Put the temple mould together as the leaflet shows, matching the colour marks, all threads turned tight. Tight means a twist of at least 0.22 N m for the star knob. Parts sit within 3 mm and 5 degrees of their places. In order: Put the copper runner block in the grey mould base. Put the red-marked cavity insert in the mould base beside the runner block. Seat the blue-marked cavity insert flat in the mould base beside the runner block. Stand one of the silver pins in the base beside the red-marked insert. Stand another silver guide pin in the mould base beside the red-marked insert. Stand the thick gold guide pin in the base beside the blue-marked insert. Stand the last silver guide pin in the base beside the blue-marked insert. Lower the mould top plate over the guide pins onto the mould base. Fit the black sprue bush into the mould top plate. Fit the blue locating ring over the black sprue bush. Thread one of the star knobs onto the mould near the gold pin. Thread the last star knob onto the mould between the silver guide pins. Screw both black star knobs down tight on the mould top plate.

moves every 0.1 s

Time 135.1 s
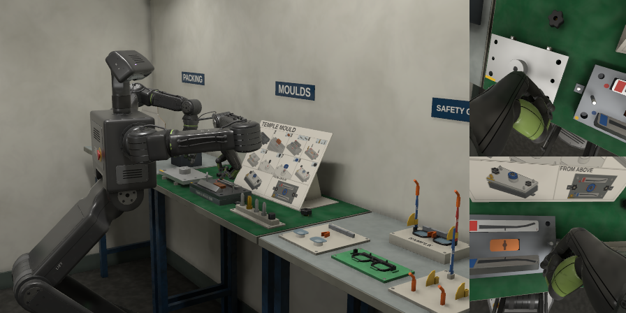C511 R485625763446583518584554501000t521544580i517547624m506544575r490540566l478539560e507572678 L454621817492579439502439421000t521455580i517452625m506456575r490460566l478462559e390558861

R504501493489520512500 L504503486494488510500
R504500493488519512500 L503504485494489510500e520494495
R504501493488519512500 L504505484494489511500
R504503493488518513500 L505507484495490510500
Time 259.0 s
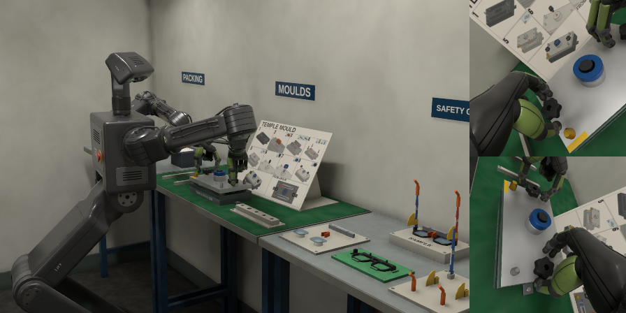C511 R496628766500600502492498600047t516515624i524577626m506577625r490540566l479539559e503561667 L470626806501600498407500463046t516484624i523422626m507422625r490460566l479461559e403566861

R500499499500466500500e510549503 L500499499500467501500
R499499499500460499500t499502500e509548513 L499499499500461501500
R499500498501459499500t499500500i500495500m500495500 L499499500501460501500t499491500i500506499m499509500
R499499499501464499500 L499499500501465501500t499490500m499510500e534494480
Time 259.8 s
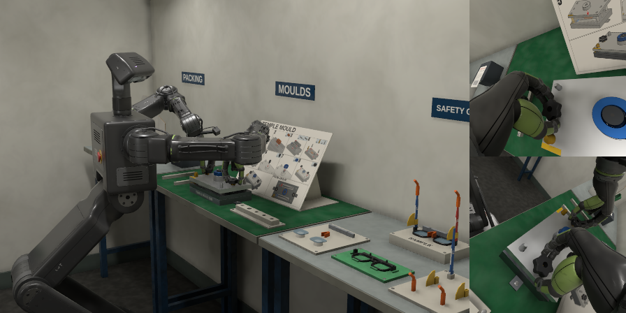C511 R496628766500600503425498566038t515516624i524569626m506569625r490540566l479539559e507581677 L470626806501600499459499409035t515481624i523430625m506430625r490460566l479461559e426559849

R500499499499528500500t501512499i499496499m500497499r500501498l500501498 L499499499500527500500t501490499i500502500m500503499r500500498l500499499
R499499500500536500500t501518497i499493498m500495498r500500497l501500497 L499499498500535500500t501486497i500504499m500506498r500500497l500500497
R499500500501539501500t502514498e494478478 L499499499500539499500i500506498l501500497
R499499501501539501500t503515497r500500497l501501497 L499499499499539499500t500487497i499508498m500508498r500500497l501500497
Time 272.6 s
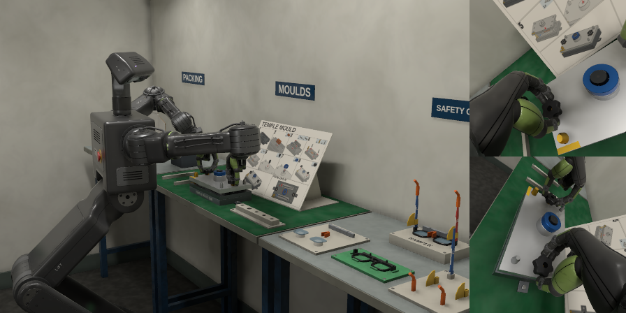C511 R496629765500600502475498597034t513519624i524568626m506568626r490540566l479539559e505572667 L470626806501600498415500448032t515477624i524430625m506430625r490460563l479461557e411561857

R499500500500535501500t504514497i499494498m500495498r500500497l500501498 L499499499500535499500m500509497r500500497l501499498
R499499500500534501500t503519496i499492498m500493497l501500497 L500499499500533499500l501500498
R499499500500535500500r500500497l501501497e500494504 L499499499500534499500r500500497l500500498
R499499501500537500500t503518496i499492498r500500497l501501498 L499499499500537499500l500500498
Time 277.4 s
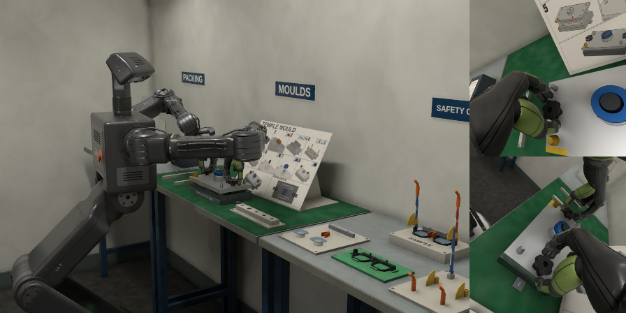C511 R496629765499600502432498573040t514517624i524572626m506572625r490540566l478538559e507578673 L471626806501600498450499413037t515479625i524428625m506426626r490460566l478460559e422563852

R498498500501479499500i500494500m500495500 L498499499500480500500t500495500i500505500m500506500
Rt501503500i500498500m500499500 Lt501501500i501500500m500506500
Rt501509499i500496499m500497499r500500499l501501499 L499499500t501493499i500503500m500502499
Rt501515498i499494498m500495498r500500497l501501497 Lt501487497i499506499m500504498r500500497l500500498
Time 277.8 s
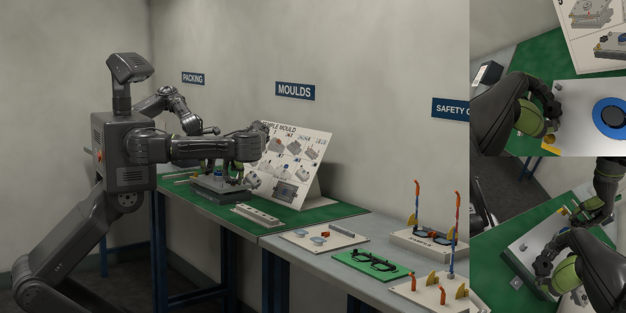C511 R496628766499600503423498564034t515520624i524569626m506569625r490540565l479539559e507579677 L470626806501600499461499408033t515478625i524430626m506430626r490460566l478460559e426560849

Rt501517497i499492498m500493498 Lt501485497i499507499l501500497
Rt501515497i499492498r500500497 Lt501487497r500500497
Rt501517496i499489497m500493498r500500497l501500498 Lt502486497i499508498m500505498r500500497l501499498
R499499500500510500500i499488497l501501498 L499499500500510500500m500506498r500500497l500500498e493498503
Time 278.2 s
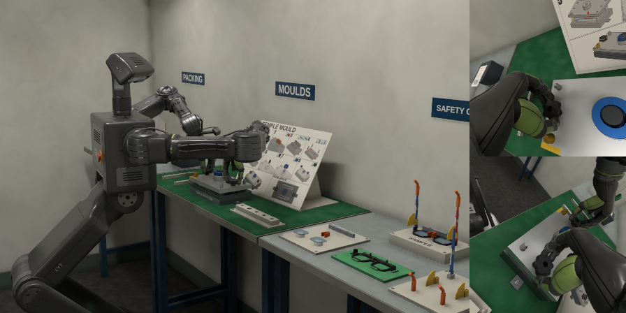C511 R496628766499600503425498566031t515522624i524569625m506566624r490540562l479539556e507579677 L470626806501600499459499409031t515477624i524431625m506430625r490460562l479460556e426560849

R499500500500522500500r500500497l500500498 L499499500500522500500l500500498
R499500500500532500500t502517496r500500497l500500498 L499499500500531499500t501485497r500500497l500500498
R500500500500538501500e495481479 L499499499500537499500l500499498e463506521
R500500501500539501500t504518496i498490498r500501497l500501498 L499499499500539499500t500484496i499508498r500499497l500499498
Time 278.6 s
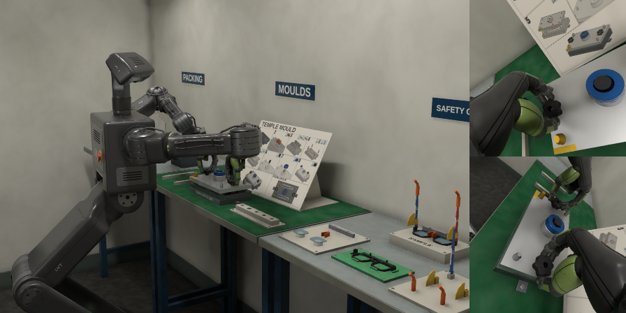C511 R496628765500600503465498594030t513521624i524567625m507566624r490540559l479540553e506574668 L470626806501600499421500439031t515477624i524430625m506430625r490460559l479459553e415561856

R499500501500537501500 L499499499499537499500i499509498l500499498
R499500501500534501500 L499499499499534500500m500507498
R499500500500533501500t505519496i499492498m499496499r500501499l500501499 L500499499500533500500t502484496r499499499l500499499e466506510
R499500501500535501500e501497505 L500499499500534499500e468502506
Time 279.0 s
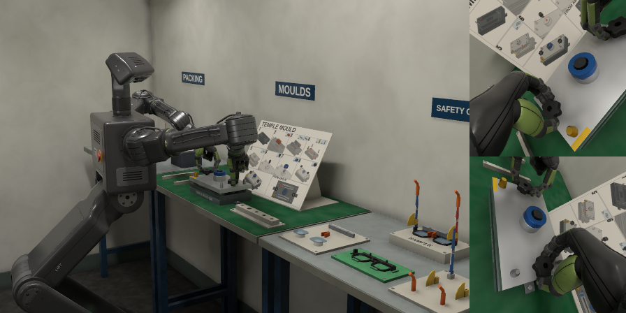C511 R496628765499600502516498599030t513520624i524566625m506565624r490541557l478541552e504565665 L470626806500600499401500487031t514477624i524431625m506430625r490459557l478458551e398565862

R499500501500537500500 L499499499500536499500
R499499501501538500500t506519496r499501499 L499499499500538499500r500498499
R499499502501538500500 L499499499499537499500
R499499502500537501500 L499499499499536499500t502483496i498509498
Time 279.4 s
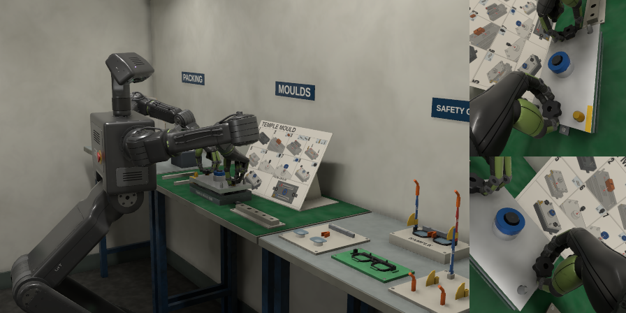C511 R496629765500600503566498575031t512520624i524566625m506565624r490542556l478542551e505565671 L470626806500600499409501541031t514477624i524431625m506430625r490457556l478458551e389568863

R499499503500536501500 L500499499500536499500t503482496
R499499503500537501500t508520496r500501500e502495540 L500499499500538499500e510512501
R498499503500539500500 L499499499500539499500i499509498e516519501
R498498503500542500500t511520496 L499499499500543499500
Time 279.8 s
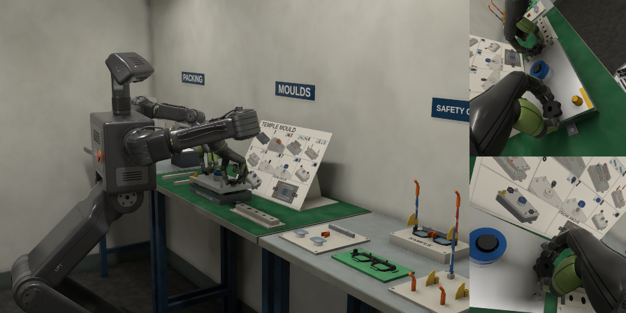C511 R496629764500600503596500527030t511520624i524566625m505565624r490543556l478542551e506564686 L470626807501600499445501584031t515477624i524431625m506431625r490457556l478458551e392573864

R498498504500548501500e495498550 L499499499500548499500
R498499504500552502500e488486551 L499499499499552499500
R498498505500553501500t505519496m501494498e485483547 L499498499499554499500t500482495
R498498505500549501500e483482540 L499498499500550499500
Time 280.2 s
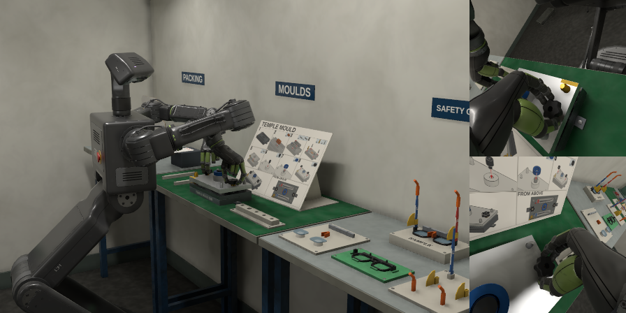C511 R496629764500600502588501453030t509522624i524567625m506567625r490543556l478542551e502559706 L470626806501600498519501598031t516477624i524431625m506431625r490457556l478458551e408576861

R499498505500539501500e485484530 L499498499500540500500
R499498505500527501500t506509499i499495499m500495499e491493518 L499498499500527500500t499490498i499505499m500503499
Rt503500501i500499500m499498500 L499498499501513500500t500499500i500501500m500501500
R499498504501503501500t503497501i500502500m499500500 Lt500502500i500498500m500498500
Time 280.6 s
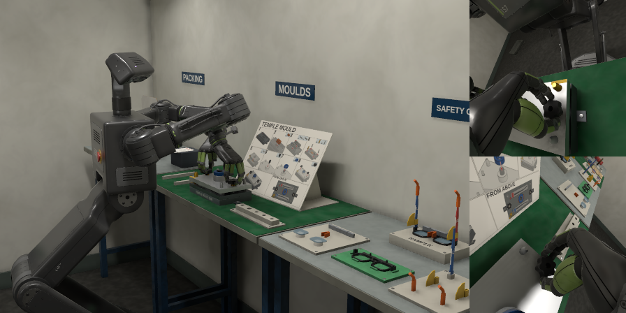C511 R496629765500600502569501427033t507522624i524568626m505570625r490543556l478542551e498555714 L470626806501600498549501587033t517478625i524430626m506431626r490457556l478458551e418576857

Rt503495500i500503499m500502499 Lt500504500i500496500m500496500
R498499502t503492500i500509499m500505499r500499502l500500501 Lt499507500i500492500m500492500r500501502l500501501
Rt504495500i500509500m501506499r500497503 Lt499505500r500502504l500502503
Rt504498500i500506500m501505499r500498506l501498505 Lt499503500i500496500r500501503l501502506
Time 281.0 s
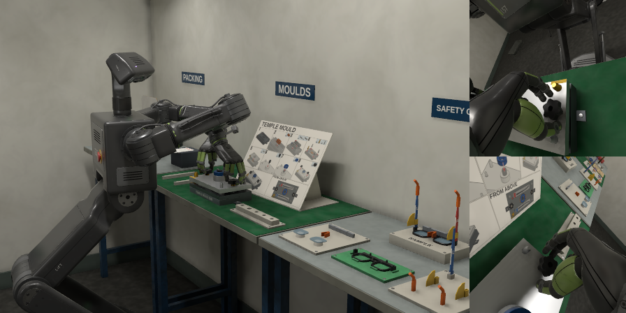C511 R496629766500600503569502427047t512515624i524577625m506577625r490541558l478541552e498555714 L470626806501600498549501587046t516484625i524422626m506423626r490459559l478460553e418576857

Rm501503500r500499505l501499503 Lt499500500m501499500r500501506l500501504
R499499498500495500500t502501500m500500501l501497504 L499499499500495500500l500500503
R499499498500483499500m500499501r500500502l501498503 L499499499500483500500i500501500r500501505l500500502
R500499499500470499500r500500502 L499499499500470501500r500501503
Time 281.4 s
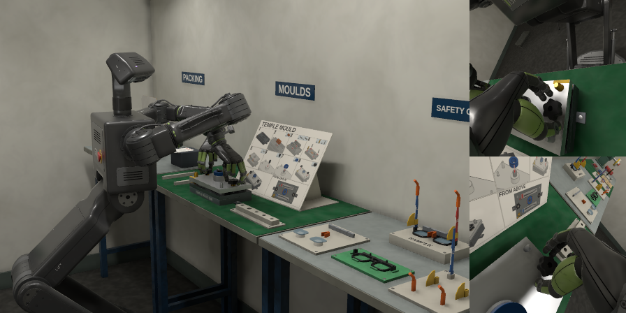C511 R496629766500600503580502441047t514516624i524578625m506578625r490540563l479538557e498555713 L470626807501600499533501594046t515484625i524422626m507423626r490460564l478460557e415576858

R500499499500458499500r500500502e505491476 L499499498500457501500r500500502l501500502
R500499499500450499500r500500502l500501501 L500499498500450501500
R500499499500448498500r500500502 L499499499500448501500r500500501
R500499498501450498500l500501501e507499455 L499499499500450500500l500501501e461492506
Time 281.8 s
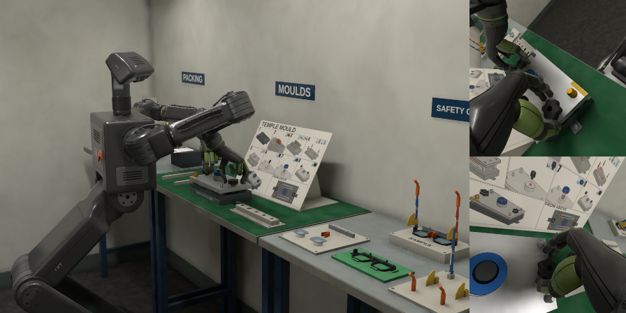C511 R496629766500600502599500511046t514516624i524578625m506578625r490540566l479539559e501552699 L470626807501600499460501592046t515484625i524423626m507423626r490460566l479460559e399576863

R500499498501456499500 L500499498500455500500
R500499499500460499500e503503460 L500499498500459501500
R500500499500462499500 L500499499499461501500
R500499499500463499500 L499499499500463501500e493492500
